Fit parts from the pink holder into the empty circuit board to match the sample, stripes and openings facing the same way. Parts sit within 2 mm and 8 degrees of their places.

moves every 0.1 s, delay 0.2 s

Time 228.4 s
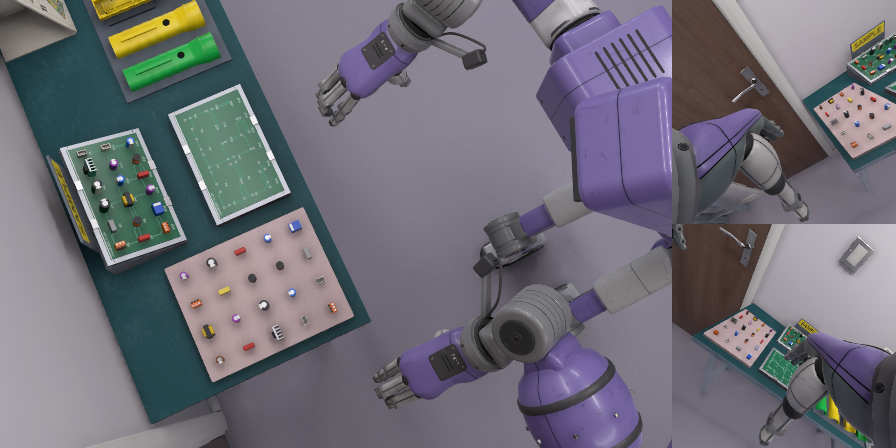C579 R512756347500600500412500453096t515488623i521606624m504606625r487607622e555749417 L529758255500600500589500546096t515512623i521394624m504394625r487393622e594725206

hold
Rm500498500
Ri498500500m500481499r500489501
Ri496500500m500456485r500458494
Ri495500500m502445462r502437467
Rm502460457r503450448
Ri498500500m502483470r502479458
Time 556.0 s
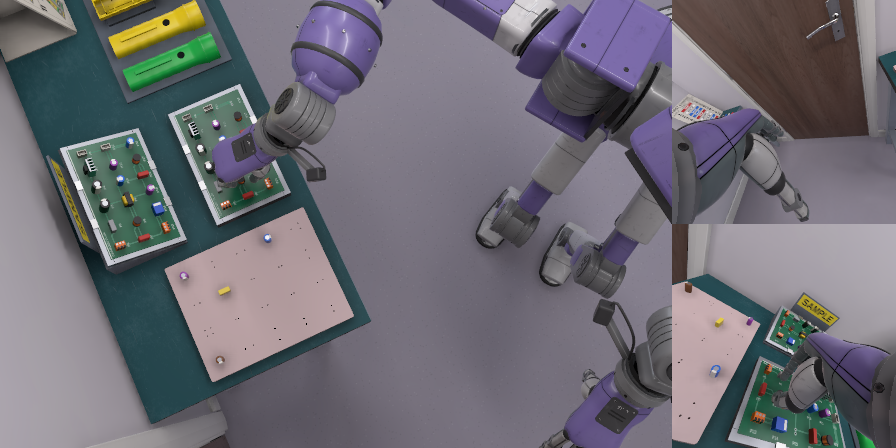C579 R461800326497600499403496477010t515529624i515565626m507543572r490540565e523748399 L578757237501600500553500585096t515512623i521394624m504394625r487393622e649745227

R465500444501526501500e478489412
R467499448501524501500e488494411
R476504460500519501500e498502429
R484509473500513501500e503505448
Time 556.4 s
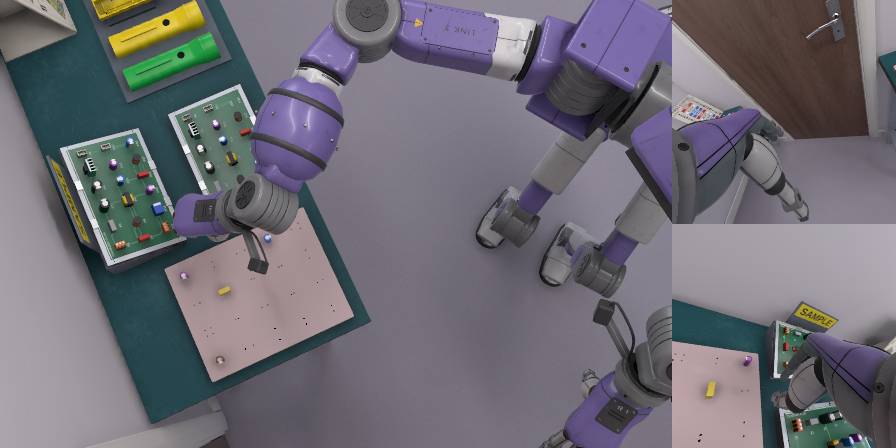C579 R446800303497600500401497514010t515529624i515565626m507543574r490540566e509744365 L578757237501600500553500585096t515512623i521394624m504394625r487393622e649745227

R491516487e503508471
R496521496500502501500e502508488
R499518500
R500511500
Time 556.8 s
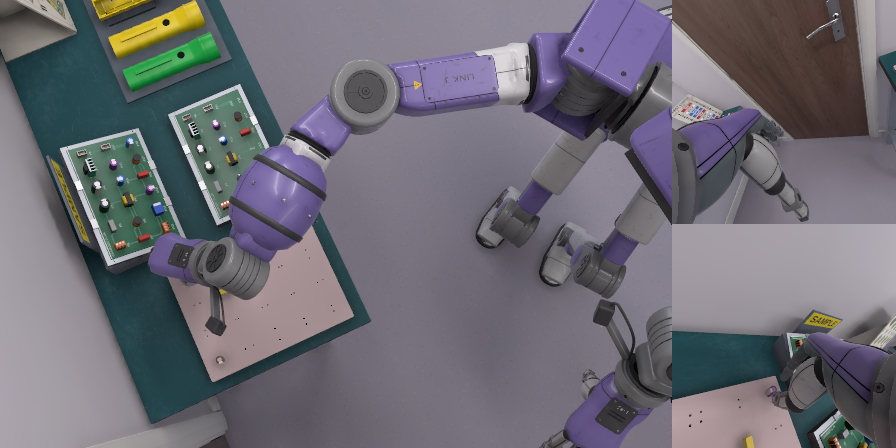C579 R439803290497600502406497533010t515529624i515565626m507543574r490540566e509746342 L578757237501600500553500585096t515512623i521394624m504394625r487393622e649745227

R500506500
R500503500
hold
hold
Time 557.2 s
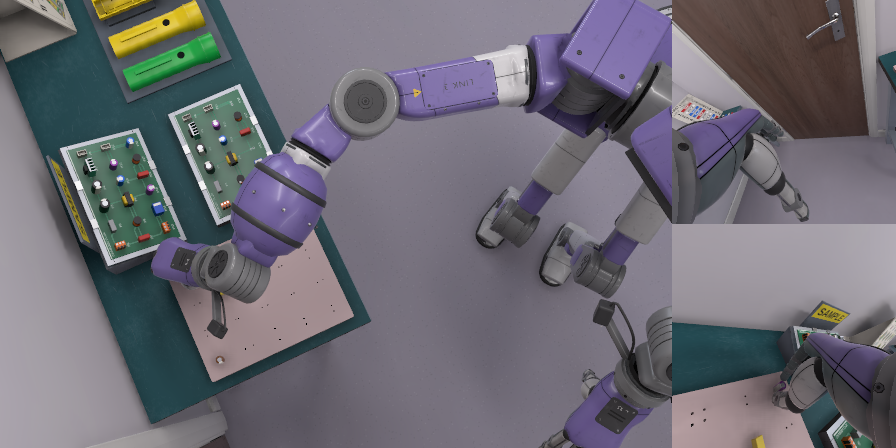C579 R439809290496600501406496534010t515529624i515565626m507543574r490540566e509748341 L578757237501600500553500585096t515512623i521394624m504394625r487393622e649745227

hold
Rt500505500i501494500
hold
Ri501493500
Rt500504500i501494500
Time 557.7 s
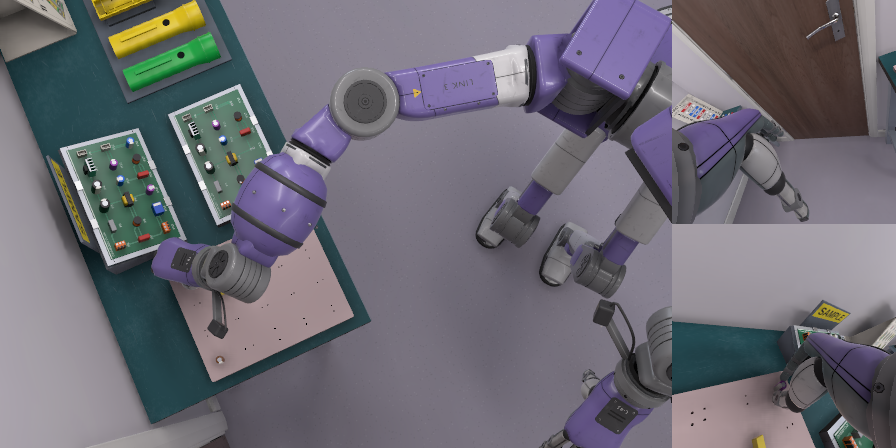C579 R439809290496600501406496534006t515532624i515562626m507543574r490540566e509748341 L578757237501600500553500585096t515512623i521394624m504394625r487393622e649745227

Rt500502500i500497500
Rt500504499i500495498m500500499r500500499
R500501500m500500497r500500497
R500502500t500507498i501493498
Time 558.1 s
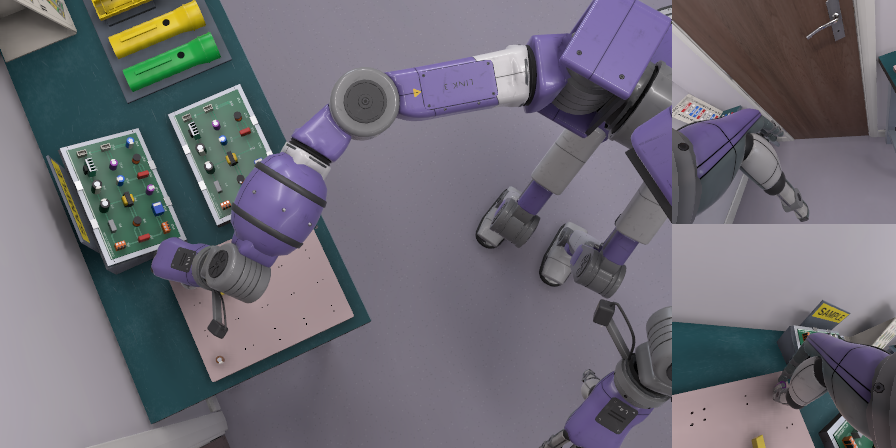C579 R439809290496600501406496534002t515534625i516558626m507543574r490540566e509748341 L578757237501600500553500585096t515512623i521394624m504394625r487393622e649745227

R500499500m500500497r500500497
R500494500t500506499m500500497r500501498
R500484501
R500474501500499500500
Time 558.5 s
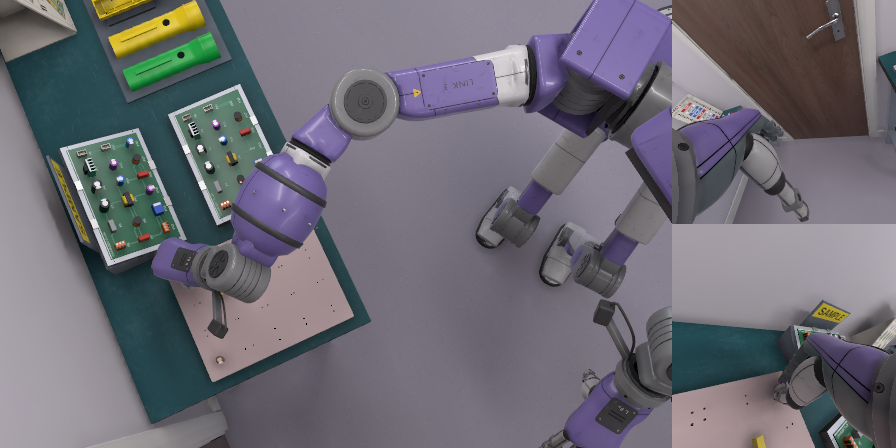C579 R439809290496600501406496534001t515534624i516558626m507543571r490540562e509748341 L578757237501600500553500585096t515512623i521394624m504394625r487393622e649745227

R502474505500496500500
R505485511500491500500
R507494518500487500500
R510498522500483500500
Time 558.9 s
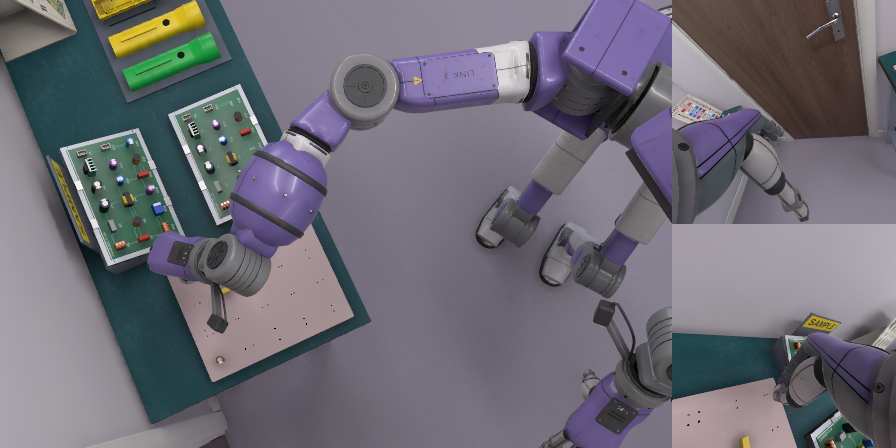C579 R440800292496600501405496530002t515534625i516557626m507543569r490541562e509744344 L578757237501600500553500585096t515512623i521394624m504394625r487393622e649745227

R511499523500481500500
R511500524500481500500
R511500523500481499500
R511500524500481499500
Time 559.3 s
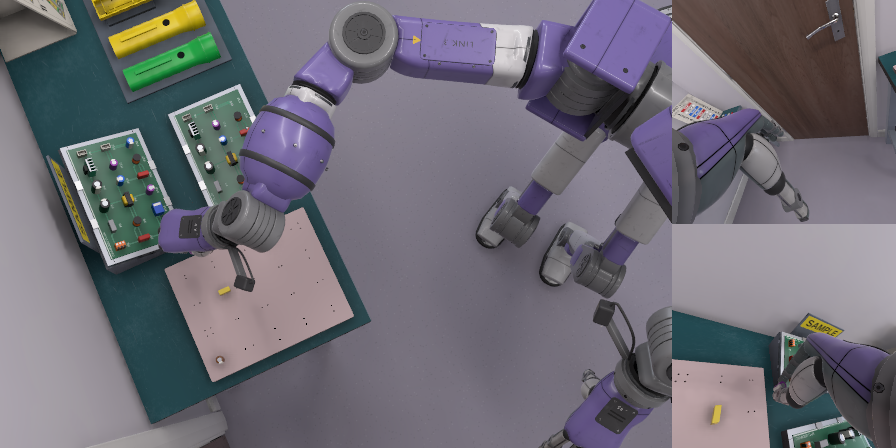C579 R444799301495600501400495506002t515534625i516557626m507543569r490541562e509744362 L578757237501600500553500585096t515512623i521394624m504394625r487393622e649745227

R511500524499481499500
R511500524499481500500
R511500523500481500500
R511500523500482499500
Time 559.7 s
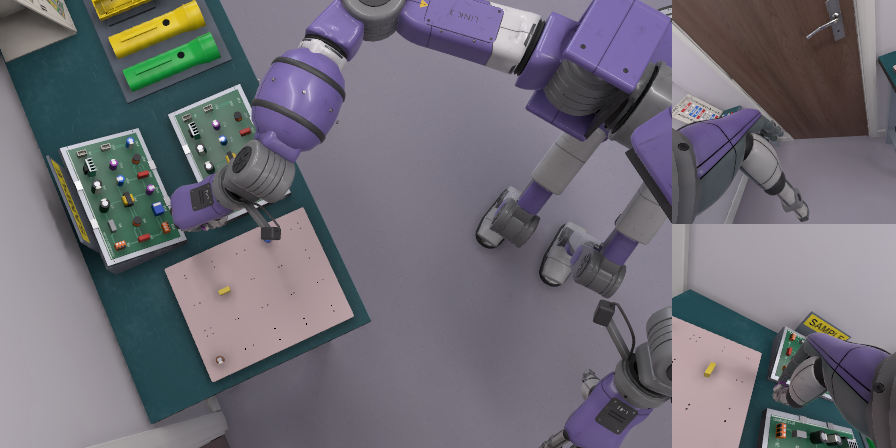C579 R449799311495600499403495478002t515534625i516557626m507543569r490541562e513746380 L578757237501600500553500585096t515512623i521394624m504394625r487393622e649745227

R511501524500481499500
R511501524500481499500e517506527
R511500524500481499500t502506498i501494498r500500499e517507524
R511500523500482500500e517508522
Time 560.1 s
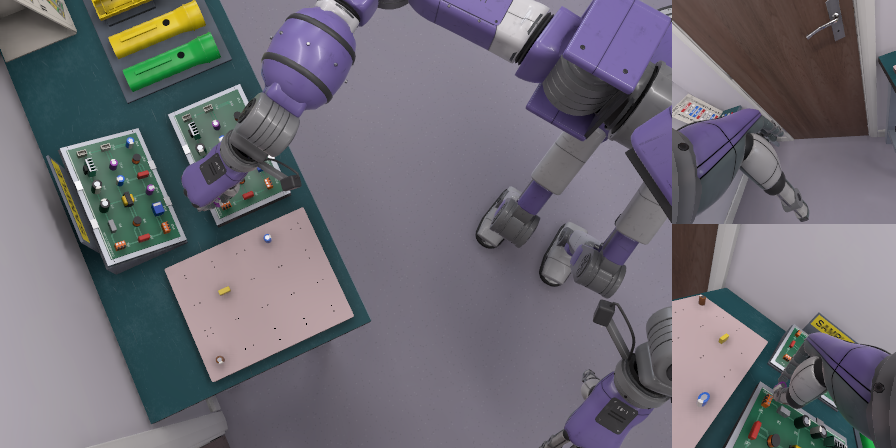C579 R453799320496600498412495452002t515534625i516557626m507543569r490541562e519747393 L578757237501600500553500585096t515512623i521394624m504394625r487393622e649745227

R510500523500481500500
R510501524500481499500
R510500524500481499500
R511500523500481500500
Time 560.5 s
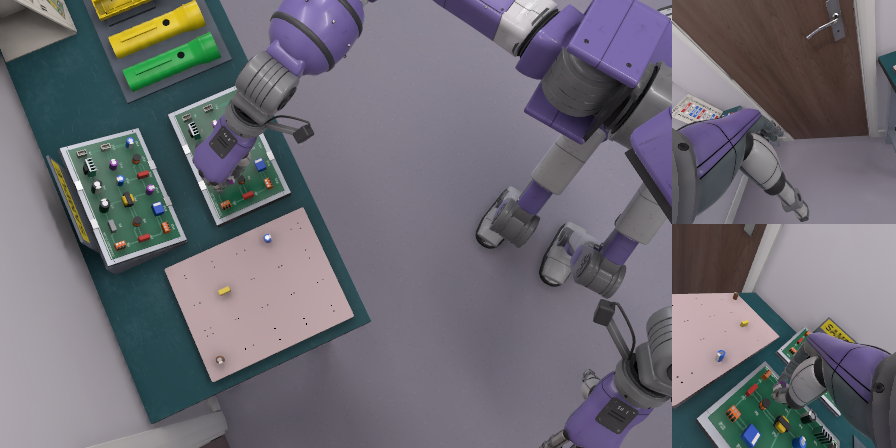C579 R458799330497600497429495430002t516534625i516557626m507543569r490541561e526750403 L578757237501600500553500585096t515512623i521394624m504394625r487393622e649745227

R511500523500481500500
R510500523500482500500
R509501520500484500500
R507504515500487500500
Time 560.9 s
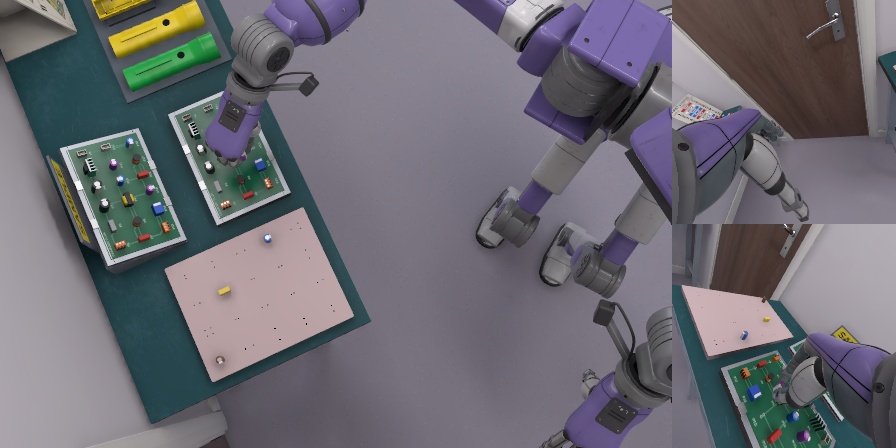C579 R463799340498600496450495414002t516534625i516557626m507543569r490541561e532752409 L578757237501600500553500585096t515512623i521394624m504394625r487393622e649745227

R505509509500492499500e502506501
R502513504e501506500
R500514501501499500500
R500510501
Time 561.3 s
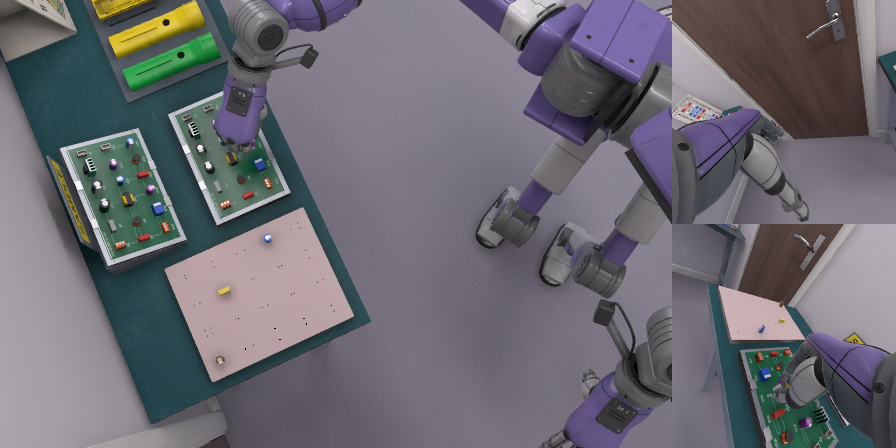C579 R466801345499600495464495407002t516534625i516557626m507543569r490541561e534754411 L578757237501600500553500585096t515512623i521394624m504394625r487393622e649745227

R500506500
R500503500
hold
hold
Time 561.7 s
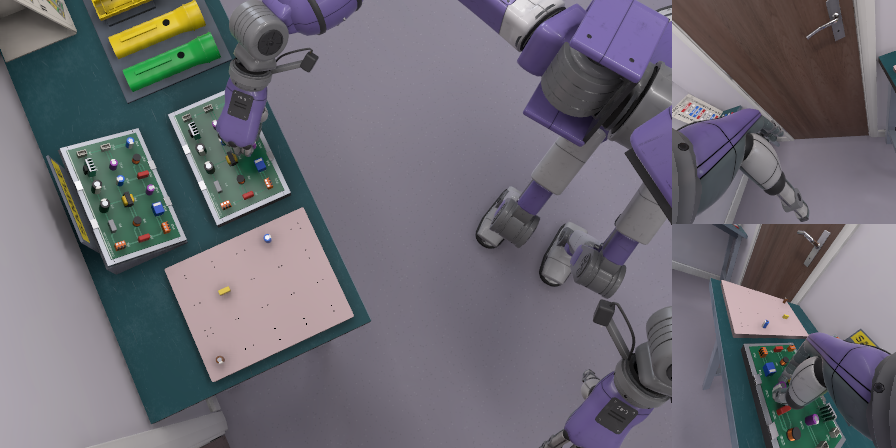C579 R466805346498600496465496406002t516534625i516557626m507543569r490541561e534755411 L578757237501600500553500585096t515512623i521394624m504394625r487393622e649745227

R499501500
R499502499t500507499i501495499
R499502499
R500502499
hold
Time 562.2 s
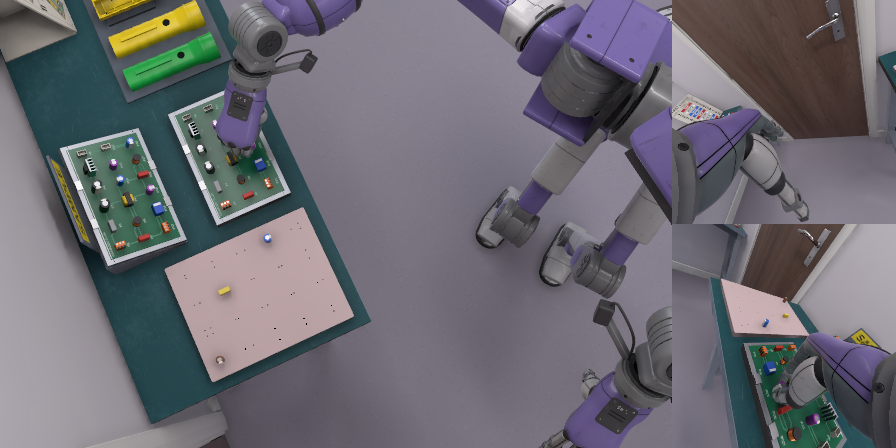C579 R465806346498600496465496407002t516534625i516558626m507543569r490541561e534755410 L578757237501600500553500585096t515512623i521394624m504394625r487393622e649745227

R500501499
R500501501
R500501502
R500501501
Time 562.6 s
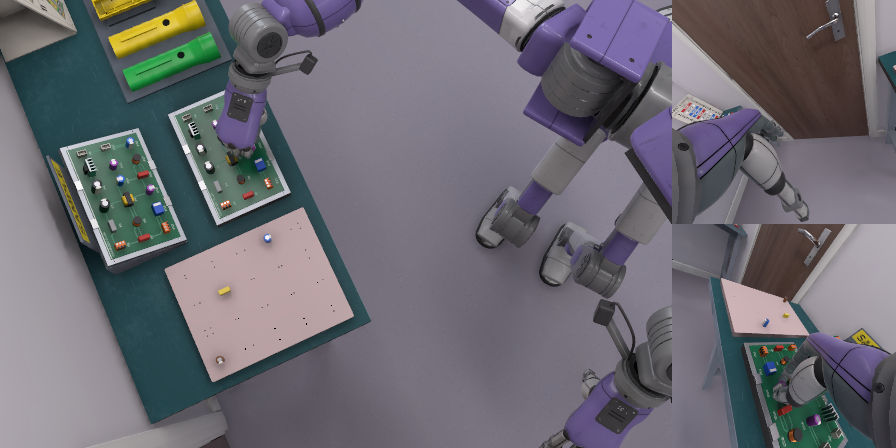C579 R465806345498600496465496407001t515535625i516558626m507543569r490541561e534755410 L578757237501600500553500585096t515512623i521394624m504394625r487393622e649745227

R500502500
R500502499
hold
hold
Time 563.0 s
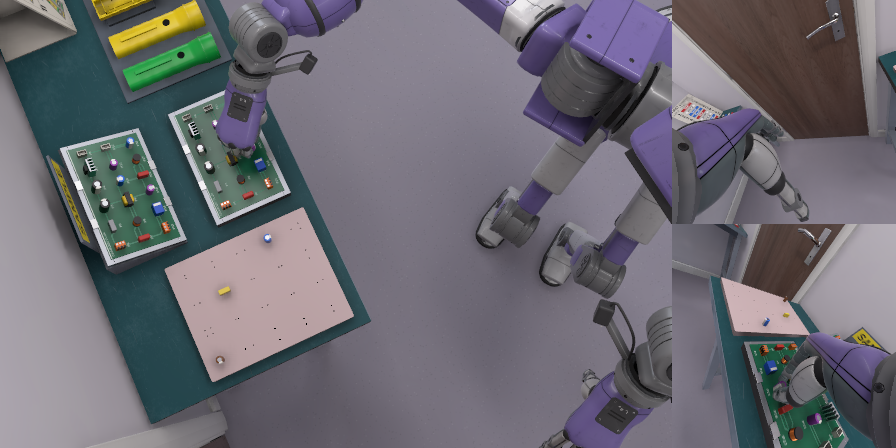C579 R465807346498600496465496407001t515535625i516558626m507543569r490541561e534755410 L578757237501600500553500585096t515512623i521394624m504394625r487393622e649745227

hold
hold
Rt500503499i500497499
R500501500t500501500i500499500
Rt500499500i500501500
